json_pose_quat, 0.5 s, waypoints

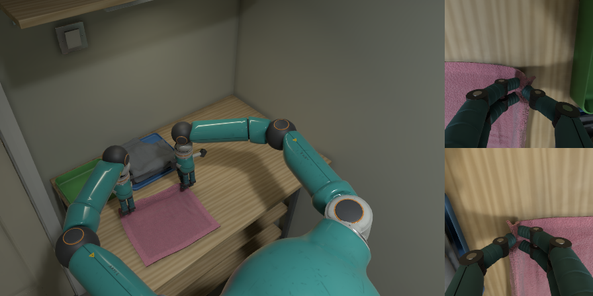R 611 -108 846, 3 -1 -100, -100 8 -3, 0, tips 0 -11 146, 12 5 147, -12 5 147. L 630 110 845, 3 0 -100, 100 -8 3, 0, tips 0 12 146, 12 -5 147, -12 -5 147. Base. Camera -142 356 1820, 57 -47 -67, -61 -79 4
{"right": {"position": [0.611, -0.108, 0.846], "rotation": [0.005, -0.680, 0.733, -0.014], "gripper": 0.000, "thumb": [0.000, -0.011, 0.146], "index": [0.012, 0.005, 0.147], "middle": [-0.012, 0.005, 0.147]}, "left": {"position": [0.630, 0.110, 0.845], "rotation": [0.009, 0.734, 0.679, 0.012], "gripper": 0.000, "thumb": [0.000, 0.012, 0.146], "index": [0.012, -0.005, 0.147], "middle": [-0.012, -0.005, 0.147]}, "base": [0.000, 0.000, 0.000]}

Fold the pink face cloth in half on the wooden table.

{"right": {"position": [0.588, -0.107, 0.867], "rotation": [0.025, -0.679, 0.733, -0.032], "thumb": [0.000, 0.004, 0.140], "index": [0.012, -0.005, 0.142], "middle": [-0.012, -0.007, 0.142]}, "left": {"position": [0.606, 0.112, 0.868], "rotation": [0.030, 0.734, 0.678, 0.032], "thumb": [0.000, -0.002, 0.140], "index": [0.012, 0.006, 0.142], "middle": [-0.012, 0.007, 0.142]}}
